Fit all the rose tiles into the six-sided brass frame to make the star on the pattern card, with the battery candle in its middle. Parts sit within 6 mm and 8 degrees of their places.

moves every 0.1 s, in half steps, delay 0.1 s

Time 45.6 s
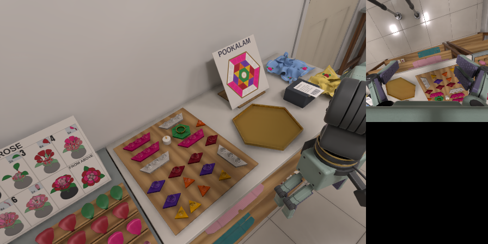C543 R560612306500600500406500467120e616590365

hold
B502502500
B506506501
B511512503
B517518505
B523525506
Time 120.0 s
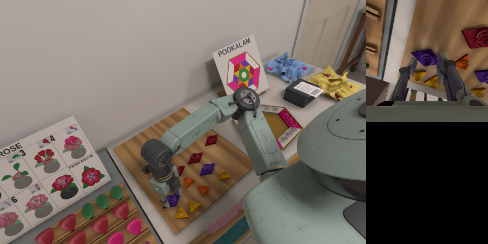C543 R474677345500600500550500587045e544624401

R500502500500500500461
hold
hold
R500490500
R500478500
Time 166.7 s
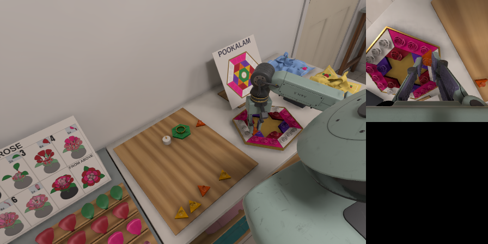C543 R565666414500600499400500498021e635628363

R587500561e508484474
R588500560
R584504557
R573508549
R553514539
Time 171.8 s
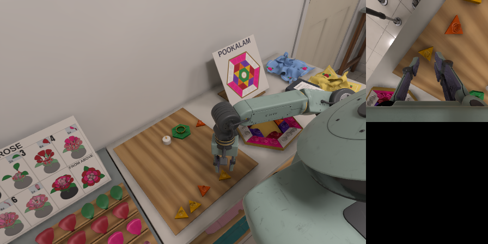C543 R525669368500600501402500520036e613619383

R500512500
hold
hold
hold
R500518500
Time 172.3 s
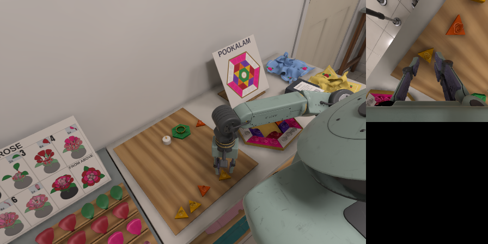C543 R525671368500600500402500520036e613621383

R498536499
R499540497
R501528498500500500464
R502516501
R499508502
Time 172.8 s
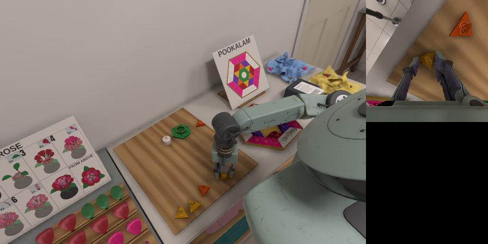C543 R525678367500600500402500520035e613623385

hold
hold
hold
hold
hold
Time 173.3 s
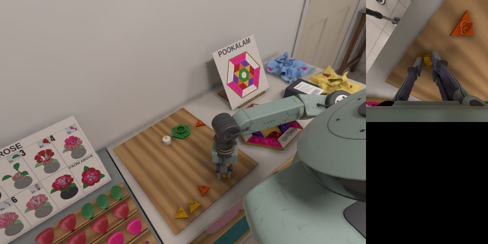C543 R525679368500600500402500520021e613623385

R500490500
R500478500
R500464500
R503454502
R515454510498504499500
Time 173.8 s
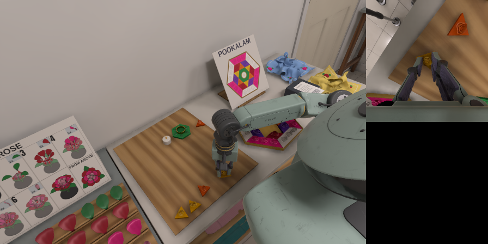C543 R525673368500600500402500520020e613622384

R530462523498508499500
R550474541500512500500e548518465
R565486554501514498500e560530458
R577494562501516498500e565532447
R582498568501516498500e565514428
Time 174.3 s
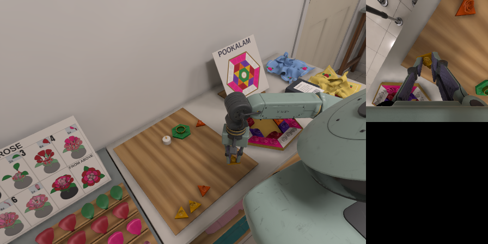C543 R536666377499600500404500528020e623625377

R587500571501516498500e559510427
R587500571501516498500e549502427
R587502571501518498500e540496430
R588500570501518498500e531502444
R585500570501516498500e521494451
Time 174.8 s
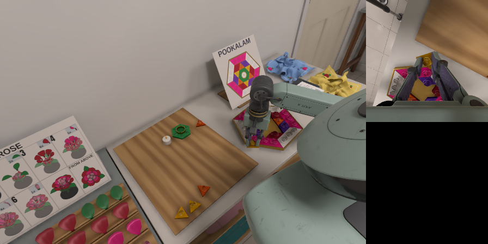C543 R559666395499600499410500543020e637629360

R589502572501516498500e514484454
R587500571501516498500e511490466
R585500570503516499500e508506484
R580504567501518498500e506512495
R570508557502516497500e503506499
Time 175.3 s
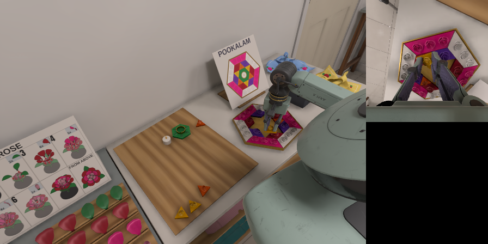C543 R581666413499600499417500555020e641628350

R553516546502512497500
R536522532501508498500
R519530518
R505528506
R499522502
